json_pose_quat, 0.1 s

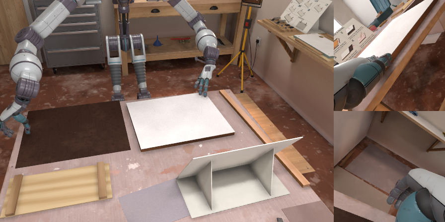R 717 -617 790, 0 9 -100, -14 -99 -9, 62, tips 21 17 153, 29 100 154, 6 99 154. L 469 435 740, 22 2 -98, -86 47 -19, 35, tips 72 -128 92, 38 -177 119, 6 -190 125. Base. Camera 1921 -186 1678, -79 20 -57, 23 97 2
{"right": {"position": [0.717, -0.617, 0.790], "rotation": [0.045, -0.997, 0.069, 0.001], "gripper": 0.062, "thumb": [0.021, 0.017, 0.153], "index": [0.029, 0.100, 0.154], "middle": [0.006, 0.099, 0.154]}, "left": {"position": [0.469, 0.435, 0.740], "rotation": [0.100, -0.512, 0.852, -0.049], "gripper": 0.035, "thumb": [0.072, -0.128, 0.092], "index": [0.038, -0.177, 0.119], "middle": [0.006, -0.190, 0.125]}, "base": [0.000, 0.000, 0.000]}

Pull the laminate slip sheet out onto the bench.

{"right": {"position": [0.717, -0.617, 0.799], "rotation": [0.046, -0.997, 0.069, 0.001], "index": [0.029, 0.099, 0.154]}, "left": {"position": [0.467, 0.435, 0.737], "rotation": [0.088, -0.508, 0.856, -0.029], "gripper": 0.020, "thumb": [0.073, -0.128, 0.092], "index": [0.039, -0.173, 0.124], "middle": [0.009, -0.184, 0.132]}}
